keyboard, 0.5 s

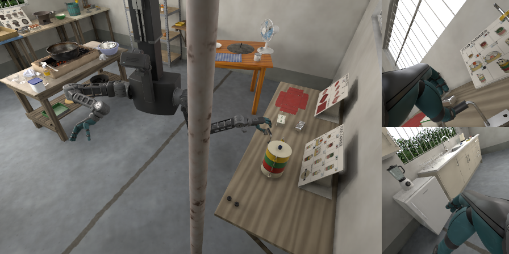R -662 922 943, -4 55 -83, -98 12 13, 96, tips 15 -12 123, 21 106 124, 4 106 125, -13 107 122. L 554 1105 1234, 71 70 3, -70 71 -4, 42, tips 15 -19 125, 21 -75 126, 4 -75 125, -12 -76 122. Base. Camera 1219, 0 66 75, 100 1 0

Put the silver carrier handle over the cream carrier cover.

L> d16 f21 w1
